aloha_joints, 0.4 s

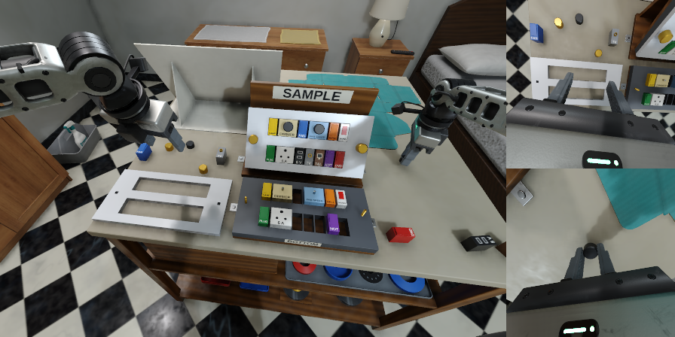R joints 72 48 -91 34 -85 72 -70, 515 -523 31, 0 0 -100, 82 -57 0, 25. L joints 91 40 -94 102 77 -72 41, 507 127 179, 31 -14 -94, -39 -92 0, 62. Torso joints 435. Base. Head -8 48. Camera 118 -11 506, 66 -9 -75, -14 -99 0
[1.587, 0.706, -1.634, 1.788, 1.348, -1.250, 0.721, 0.57, 1.265, 0.844, -1.583, 0.594, -1.487, 1.264, -1.223, 0.23, 0.435, 0.000, 0.000, 0.000, -0.140, 0.844]

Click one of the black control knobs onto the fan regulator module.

[1.587, 0.705, -1.634, 1.788, 1.348, -1.250, 0.721, 0.57, 1.377, 1.134, -1.602, 1.170, -1.569, 1.346, -0.925, 0.14, 0.435, 0.000, 0.000, 0.000, -0.141, 0.844]
